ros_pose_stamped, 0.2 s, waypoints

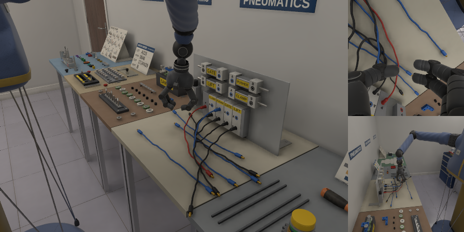R 668 -331 155, 0 15 -99, -61 78 13, 26, tips 0 -25 159, 15 24 160, -15 24 160. Base. Camera 41 -1212 639, 51 74 -43, 82 -58 -3
pose: {position: {x: 0.6676, y: -0.3312, z: 0.1551}, orientation: {x: -0.320, y: 0.944, z: 0.074, w: 0.023}}
gripper: {position: 0.0261}
thumb: {thumb_x: 0.0000, thumb_y: -0.0249, thumb_z: 0.1585}
index: {index_x: 0.0152, index_y: 0.0238, index_z: 0.1600}
middle: {middle_x: -0.0152, middle_y: 0.0237, middle_z: 0.1596}
base: {forward: 0.0000, left: 0.0000, turn_left: 0.000}

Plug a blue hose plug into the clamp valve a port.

pose: {position: {x: 0.6378, y: -0.2928, z: 0.1676}, orientation: {x: -0.398, y: 0.915, z: 0.064, w: 0.017}}
gripper: {position: 0.0266}
thumb: {thumb_x: 0.0000, thumb_y: -0.0248, thumb_z: 0.1585}
index: {index_x: 0.0152, index_y: 0.0237, index_z: 0.1596}
middle: {middle_x: -0.0152, middle_y: 0.0241, middle_z: 0.1593}
